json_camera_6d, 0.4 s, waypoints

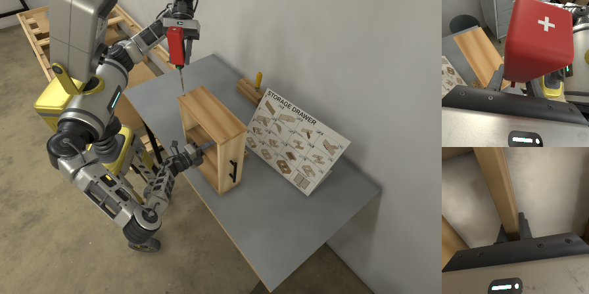R -33 -12 1020, 81 -48 35, 0 -60 -80, 15. L -135 -284 804, -10 98 14, -99 -11 8, 42. Base. Camera 1001, 0 -60 -80
{"right": {"position": [-0.033, -0.012, 1.020], "rotation": [-0.593, -0.645, 0.482, -0.002, -0.598, -0.802], "gripper": 0.015}, "left": {"position": [-0.135, -0.284, 0.804], "rotation": [-0.092, 0.135, -0.987, -0.991, -0.113, 0.077], "gripper": 0.042}, "base": [0.000, 0.000, 0.000]}

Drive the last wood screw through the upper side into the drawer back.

{"right": {"position": [-0.033, -0.012, 1.020], "rotation": [-0.593, -0.643, 0.485, -0.006, -0.599, -0.801], "gripper": 0.000}, "left": {"position": [-0.135, -0.282, 0.806], "rotation": [-0.096, 0.134, -0.986, -0.990, -0.114, 0.081], "gripper": 0.001}, "base": [0.000, 0.000, 0.000]}
